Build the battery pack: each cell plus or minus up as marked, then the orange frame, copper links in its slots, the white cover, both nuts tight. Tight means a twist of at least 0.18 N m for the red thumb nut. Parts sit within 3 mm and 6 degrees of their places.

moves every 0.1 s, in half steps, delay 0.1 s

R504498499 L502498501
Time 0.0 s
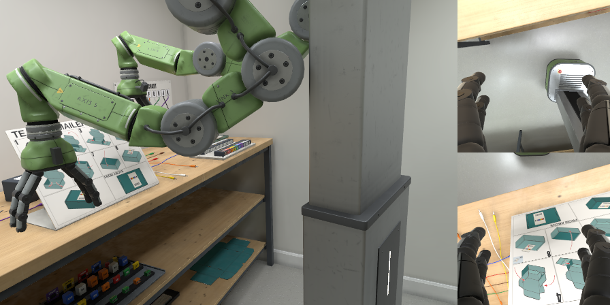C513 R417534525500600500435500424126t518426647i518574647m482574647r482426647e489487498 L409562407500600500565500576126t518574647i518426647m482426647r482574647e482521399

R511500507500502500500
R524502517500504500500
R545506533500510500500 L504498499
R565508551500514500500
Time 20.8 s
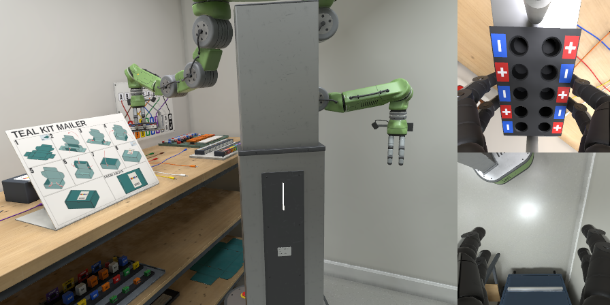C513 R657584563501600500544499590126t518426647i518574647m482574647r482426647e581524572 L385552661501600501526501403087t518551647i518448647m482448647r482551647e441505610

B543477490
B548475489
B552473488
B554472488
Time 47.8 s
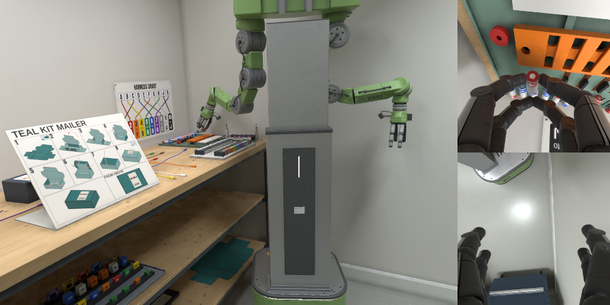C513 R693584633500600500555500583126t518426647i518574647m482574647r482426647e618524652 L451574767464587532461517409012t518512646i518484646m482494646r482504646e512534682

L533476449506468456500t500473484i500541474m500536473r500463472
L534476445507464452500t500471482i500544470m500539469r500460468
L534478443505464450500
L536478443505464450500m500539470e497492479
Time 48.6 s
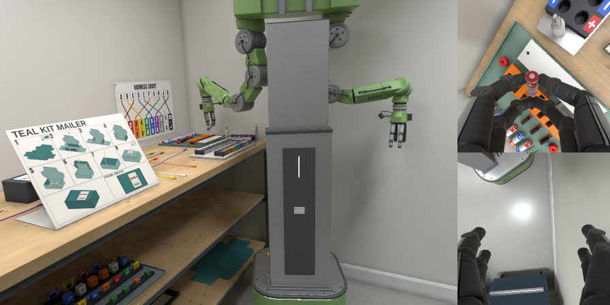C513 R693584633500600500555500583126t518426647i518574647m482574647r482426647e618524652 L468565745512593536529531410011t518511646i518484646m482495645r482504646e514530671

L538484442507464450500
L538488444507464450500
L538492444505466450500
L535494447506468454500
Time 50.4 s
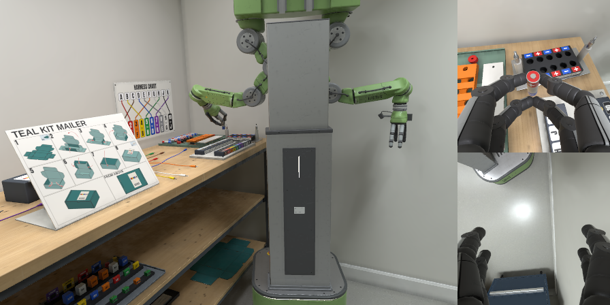C513 R693584633500600500555500583126t518426647i518574647m482574647r482426647e618524652 L483561723544568558580500440012t518513646i518485647m482494646r482504646e527524660

L500500500
hold
B498500496
B493501486
B486503471
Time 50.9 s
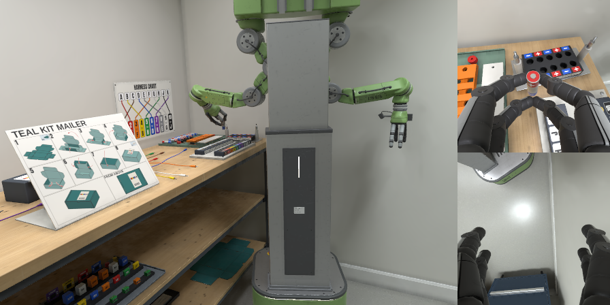C513 R693584632500600500556500583126t518426647i518574647m482574647r482426647e618524651 L484561724545568558579500439012t518513646i518485647m482494646r482504646e527524660

B479505456
B474506443
B470507435
B468508431
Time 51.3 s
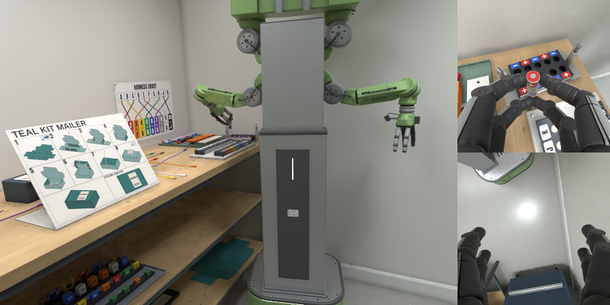C513 R686584600500600500569500572126t518426647i518574647m482574647r482426647e616524632 L496561726554568549568500426012t518513646i518485647m482494646r482504646e528524656

B467508430
B469507432
B472506438
B477505450
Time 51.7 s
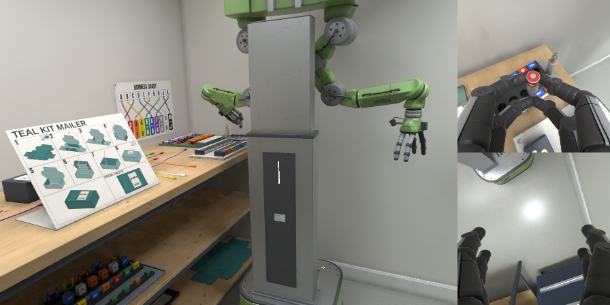C513 R672584565500600500582500557126t518426647i518574647m482574647r482426647e610524610 L511561727563568537551500414012t518513646i518485647m482494646r482504646e528524652

B482504462
B489502477
hold
hold
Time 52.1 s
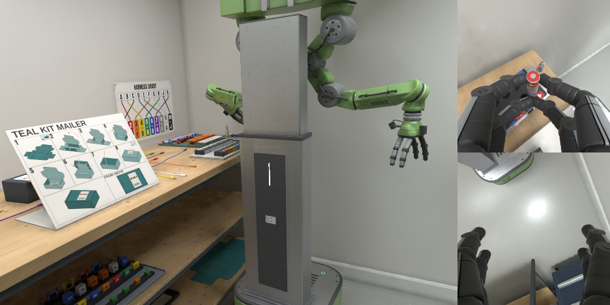C513 R664584552500600500586500550126t518426647i518574647m482574647r482426647e606524602 L516561726566568533545500410012t518513646i518485647m482494646r482504646e528524650

L507512504 B500500500
L512522503501500498500
L512534501503500497500
L512542501503500495500
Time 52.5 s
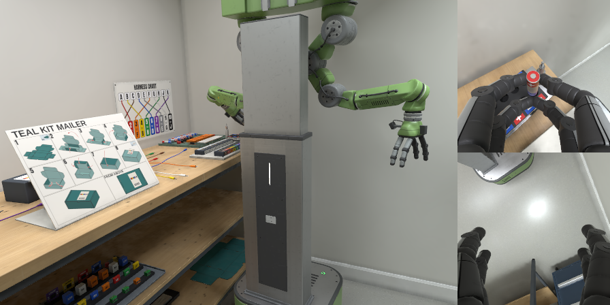C513 R665584553500600500586500550126t518426647i518574647m482574647r482426647e606524602 L518564727566568532544499410012t518513646i518485647m482494646r482504646e528525650

L514538502t500484492i500525488m500522488r500478487
L512528501501498498500t500480490i500529485m500526484r500474484
L506514502t500481491i500527486m500525485r500475485
Lt500486494i500522490m500520490r500480489
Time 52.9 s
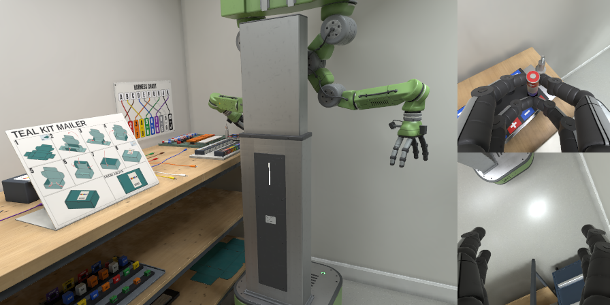C513 R664584552500600500586500550126t518426647i518574647m482574647r482426647e606524602 L521572727568565534545499411012t518512646i518484646m482494646r482504646e529528648

hold
hold
L499500498m500520489
L497504497
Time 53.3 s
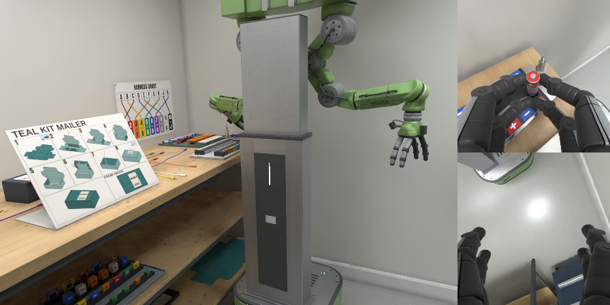C513 R664584552500600500586500550126t518426647i518574647m482574647r482426647e606524602 L521572727568565534545499411012t518513646i518484647m482494646r482504646e529528648

L497508497502502499500
L497512497
L498516499
L500518500
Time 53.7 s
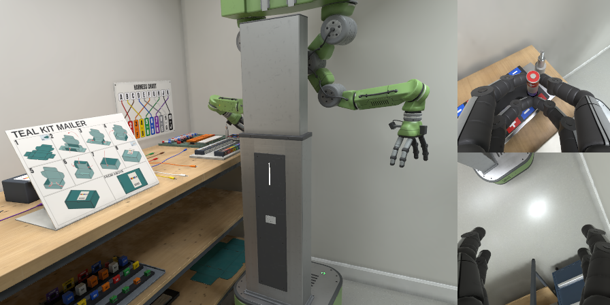C513 R664584552500600500586500550126t518426647i518574647m482574647r482426647e606524602 L520574727568565534544500410012t518513646i518484647m482494646r482504646e529529649

L500518500
L501518498
L501514498
L500508500
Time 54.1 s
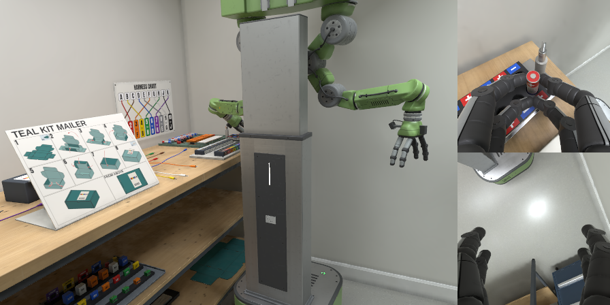C513 R664584552500600500586500550126t518426647i518574647m482574647r482426647e606524602 L520578727568565534544500410012t518513646i518484647m482494646r482504646e529530649

L500504500499500502500
hold
hold
hold
Lt500492497i500512496m500511495r500490495
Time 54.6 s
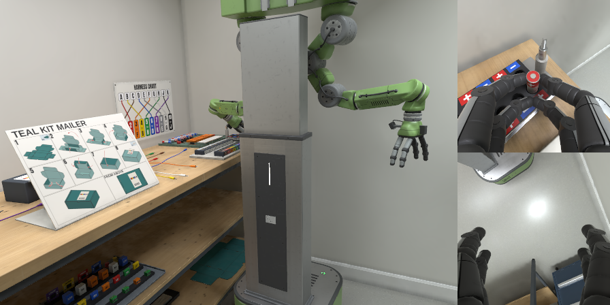C513 R664584552500600500586500550126t518426647i518574647m482574647r482426647e606524602 L520579727568565534544500410012t518513646i518484647m482494646r482504646e529530649

Lt500499500i500501500m500501500r500499500
Lt500501500i500499500m500499500r500501500
Lt500502500i500499500m500498500r500501500
Lt500502499i500499499m500498499r500502499
Lt500502499i500498499m500498499r500502499
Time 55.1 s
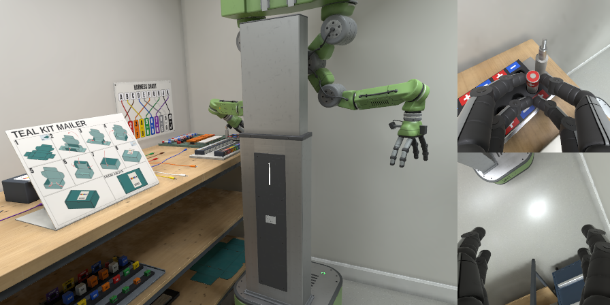C513 R664584552500600500586500550126t518426647i518574647m482574647r482426647e606524602 L520579727568565534544500410017t518515647i518482647m482492646r482506647e529530649

Lt500505500i500495500m500490500r500510500
Li500495500r500511501
Lt500502500i500497500r500510501
Li500501500
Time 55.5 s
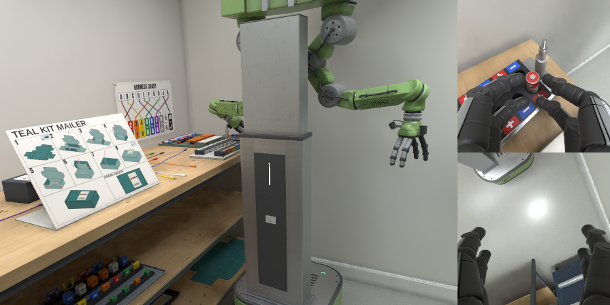C513 R664584552500600500586500550126t518426647i518574647m482574647r482426647e606524602 L520579727568565534544500410024t518519647i518479647m482485646r482513646e529530649

L498494499t500499500i500503500
L498484499
L493470504499502504500t500501500i500501500m500498500r500502500
L482454512499504510500
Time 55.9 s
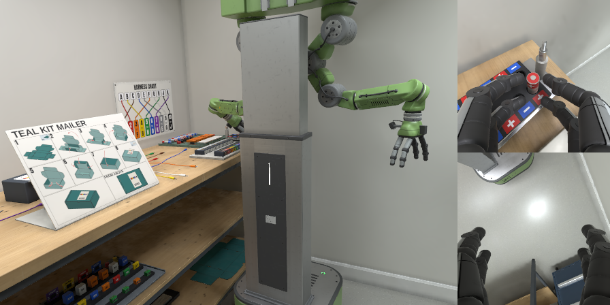C513 R664584552500600500586500550126t518426647i518574647m482574647r482426647e606524602 L520577727568565534544500410023t518519647i518480647m482482646r482519647e529530649

L468444525501508519500t500502500i500499500m500498500r500502500
L453442535501512527500
L445448541500514531500t500502500i500498500m500498500r500502500
L443460543499514533500
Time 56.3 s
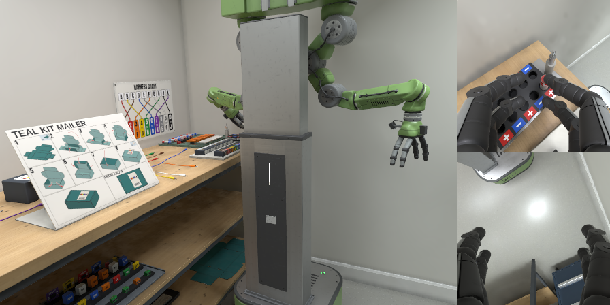C513 R664584552500600500586500550126t518426647i518574647m482574647r482426647e606524602 L513566732560574530539506408025t518521647i518480647m482480646r482521647e524526654

L442470545501514535500
L440476544501516535500
Re500498500 L443484543501516535500e472500550
L443490543501514535500
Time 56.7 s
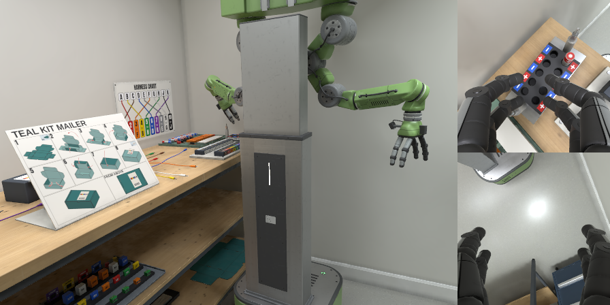C513 R664584553500600500586500550126t518426647i518574647m482574647r482426647e606524602 L498559742540588524523515404028t518522646i518478647m482478646r482522647e515523668

L443494541501514535500
L443494541501514535500
L443498541503514536500
L443500541503514536500
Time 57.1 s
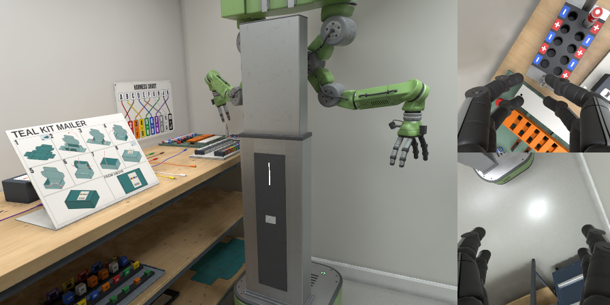C513 R664584553500600500586500550126t518426647i518574647m482574647r482426647e606524602 L487559750521596521510519402028t518522646i518478647m482478646r482522647e512523675

L445500541501514535500
L443500541501514535500
L443502541503514536500
L443504541503514536500
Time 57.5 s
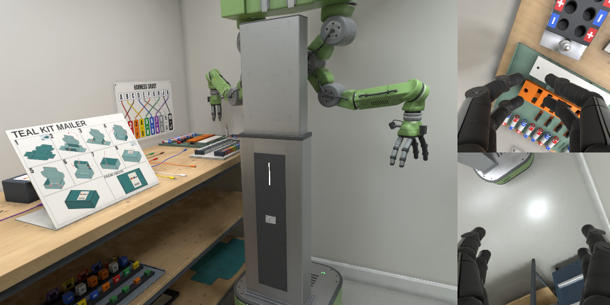C513 R664584553500600500586500550126t518426647i518574647m482574647r482426647e606524602 L472559761496598520492519402028t518522646i518478647m482478646r482522647e508524685

L443506541502514538500
L444508539502514538500
L444512539503516536500
L446516539503516536500
